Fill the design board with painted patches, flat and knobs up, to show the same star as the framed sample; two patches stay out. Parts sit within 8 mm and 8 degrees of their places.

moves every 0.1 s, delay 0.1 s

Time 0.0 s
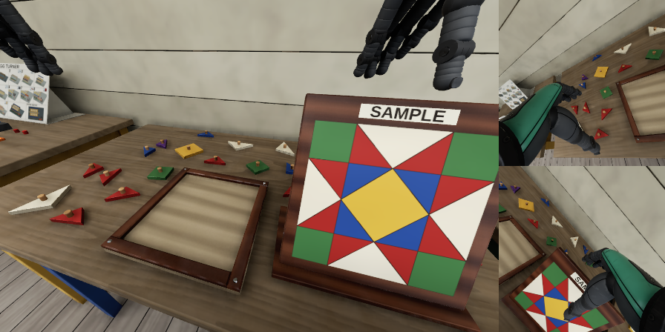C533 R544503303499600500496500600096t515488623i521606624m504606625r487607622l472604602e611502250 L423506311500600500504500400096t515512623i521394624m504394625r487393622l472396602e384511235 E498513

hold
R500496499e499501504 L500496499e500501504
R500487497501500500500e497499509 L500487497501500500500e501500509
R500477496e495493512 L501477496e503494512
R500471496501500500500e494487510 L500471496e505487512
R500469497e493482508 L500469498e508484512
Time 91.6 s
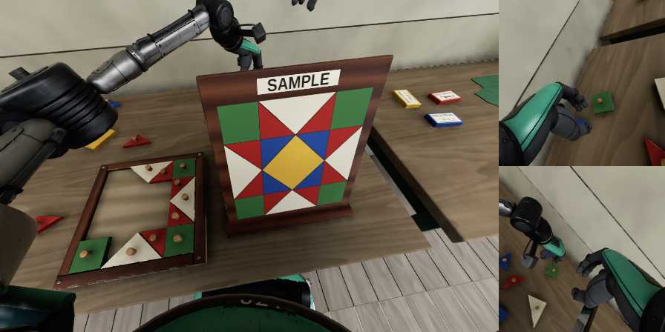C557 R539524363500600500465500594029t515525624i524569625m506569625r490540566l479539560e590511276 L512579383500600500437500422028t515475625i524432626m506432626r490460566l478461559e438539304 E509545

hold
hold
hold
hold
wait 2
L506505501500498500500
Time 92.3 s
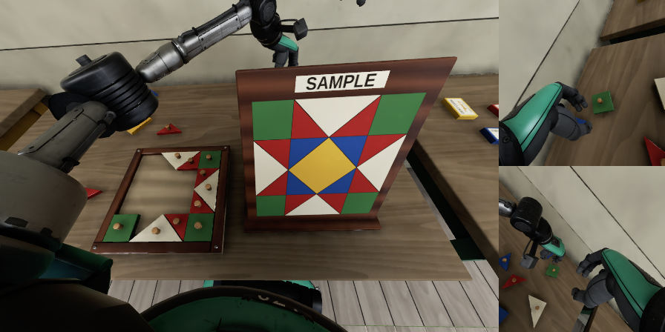C557 R551524360500600500473500596029t515525624i524569625m506569625r490540566l479539560e594510268 L526579381500600500430500428028t515475625i524432626m506432626r490460566l478461559e445539309 E514545

L514511502500495500500
L523518502500491500500
L528521503500489500500
L526520503500490500500
L520516502501492500500
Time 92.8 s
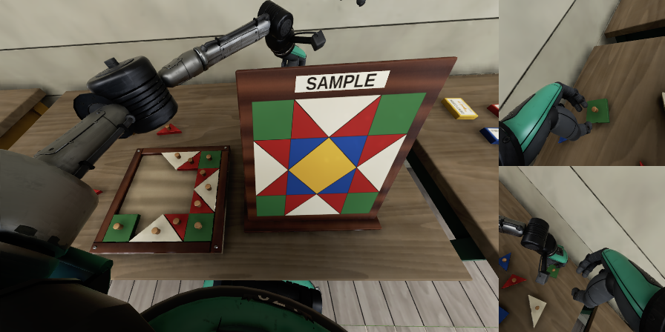C557 R551524360500600500473500596029t515525624i524569625m506569625r490540566l479539560e594510268 L536587383500600499441499419028t515475625i524432626m506432626r490460566l478461559e457540308 E514545

L511508501
L504503500
hold
hold
hold
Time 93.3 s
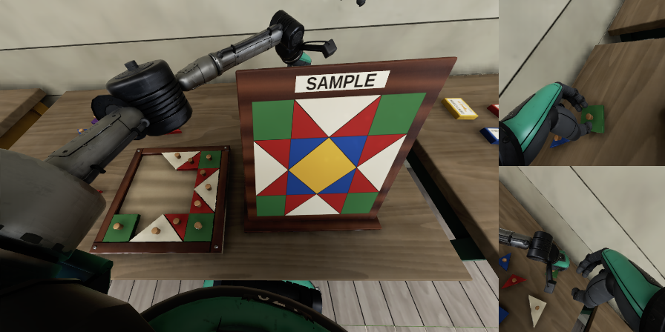C557 R551524360500600500473500596029t515525624i524569625m506569625r490540566l479539560e594510268 L539589383500600500444500417028t515475625i524432626m506432626r490460566l478461559e461541308 E514545

L499507501t500494500i500506500m500506500
L499514502
L499516501t500494500i500506500m500506500
L499511501t500495500i500506500m500506500
L499506500t500495500i500506500m500506500
Lt500495500i500506500m500506500
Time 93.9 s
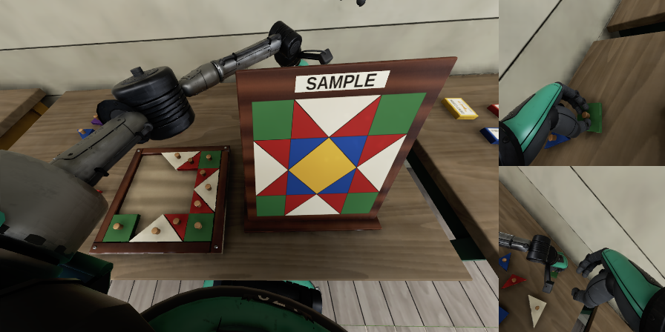C557 R551524360500600500473500596029t515525624i524569625m506569625r490540566l479539560e594510268 L538595384500600500444500417012t515467625i524440626m506440626r490460566l478461559e461544307 E514545

Lt500495499i500507499m500506499
L500500500t500494499i499502499m500502499
Li499503499m500502499
Lt500491497i498504498m500503498r500500497l501499498
Lt500492497m499504498
L500498500l501500497
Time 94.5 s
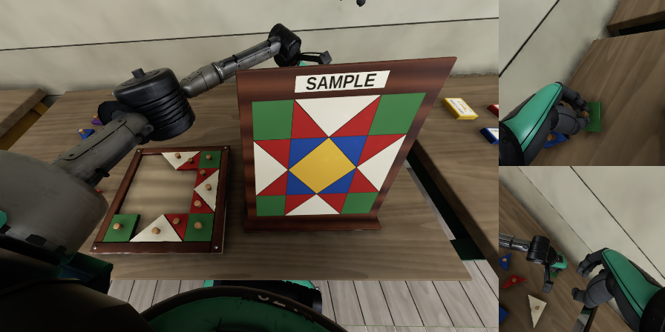C557 R551524360500600500473500596029t515525624i524569625m506569625r490540566l479539560e594510268 L538595384500600500444500417005t515464625i524443626m507444626r490460565l479461558e462544307 E514545

L500491500t501493498r500500497l500500498
L499483499
L494478496r499500497l500500498
L486477491500501500500
L472476483500503500500r500499497l500499498e456493505
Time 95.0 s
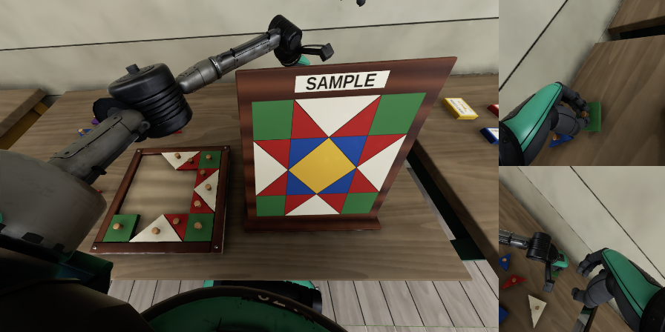C557 R551524360500600500473500596029t515525624i524569625m506569625r490540566l479539560e594510268 L537589383500600500444500417005t515464624i524443625m506444625r490460561l479460555e456541308 E514545

L460477475499505500500e440495502
L448484468499506500500e429499495
L441492463499507500500r499499499l500499499e426503487
L437497461499508500500e426502479
L436499460499508500500
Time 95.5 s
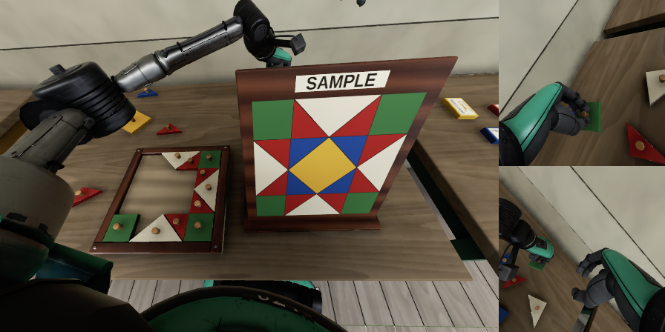C557 R551524360500600500473500596029t515525624i524569625m506569625r490540566l479539560e594510268 L514581369500600501437501423005t515464624i524443625m506444625r490459558l478459553e423541304 E514545

L436501460498508501500
L436500460498508501500
L437500460499508500500
L437500460499507500500
L437501460499507500500
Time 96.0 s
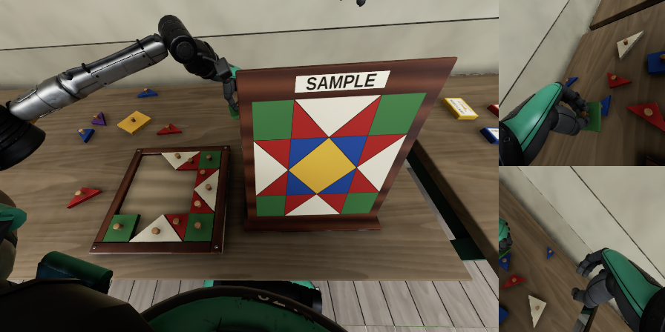C557 R551524360500600500473500596029t515525624i524569625m506569625r490540566l479539560e594511268 L483581349500600501427501432005t515464624i524443625m506444625r490458558l478459553e392538283 E514545

L437500461499508500500
L437501461499508500500
L437500461499508500500
L436500460499507500500e483471430
L437500461499507500500e490478431
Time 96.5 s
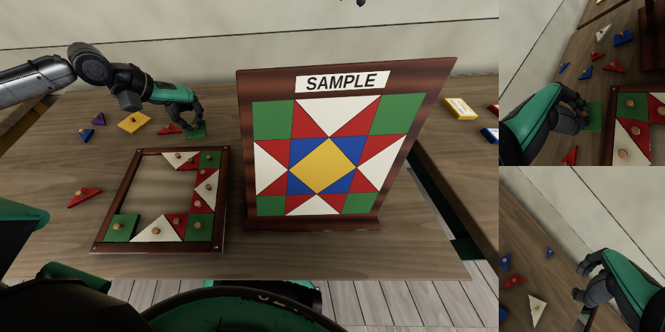C557 R551524360500600500473500596029t515525624i524569625m506569625r490540566l479539560e594511268 L452581329500600501419501442005t515464624i524443625m506445625r490458558l478459553e376525249 E514545

L441499464499507500500
L448500468499506500500
L459503476499505500500
L471506483499504500500
L485505492
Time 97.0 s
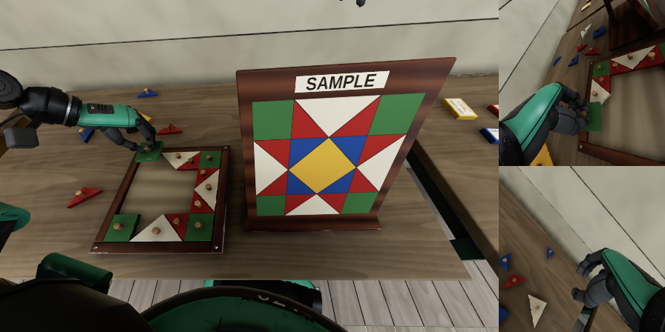C557 R551524360500600500473500596029t515525624i524569625m506569625r490540566l479539560e594511268 L427582314500600501413501450005t515464624i524443625m506445625r490458558l478459553e376520226 E514545

L494503497
Lt500493498r500499499
hold
hold
L500504500499501501500
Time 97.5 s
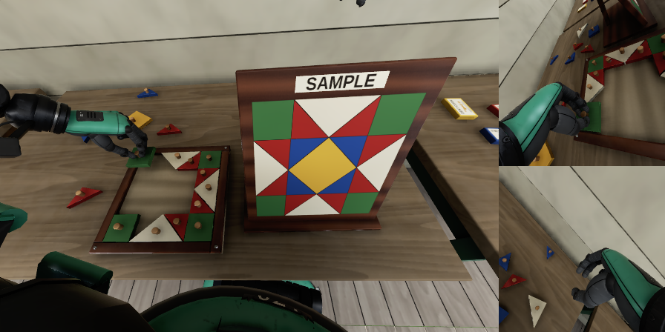C557 R551524360500600500473500596029t515525624i524569625m506569625r490540566l479539560e594511268 L424583312500600500413500451004t515464624i524443625m506444625r490458557l478459553e376520225 E514545

L500509500498502501500
L500512500498502501500
L500512500
L500510500
L499509500
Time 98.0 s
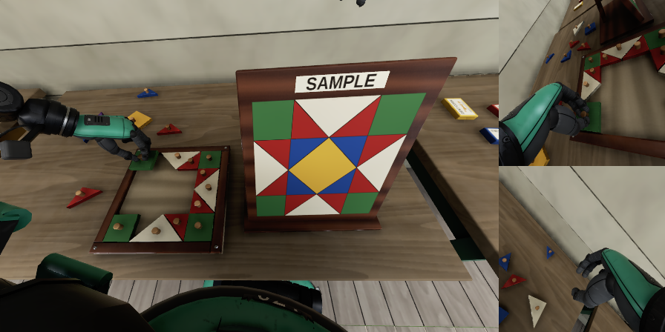C557 R551524360500600500473500596029t515525624i524569625m506569625r490540566l479539560e594511268 L424588312499600498412498453004t515464624i524443625m506444625r490458557l478459553e376520228 E514545

L499508502
L498507503
L498505504
L498503502
hold
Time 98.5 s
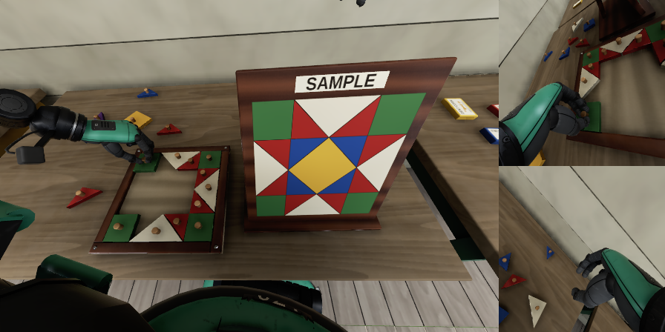C557 R551524360500600500473500596029t515525624i524569625m506569625r490540566l479539560e594511268 L423591313499600498412498453004t515463624i524443625m506444625r490458557l478459553e375520230 E514545

hold
R505505499500494500500 L499501500t500497499i500502500m500501500
R510512498500488500500 L499502500t500501500i500501500m500501500
R516524497500481500500 Li500499500m500499500
R517534495500475500500 L499502500499500500500t500502500i500498500m500498500
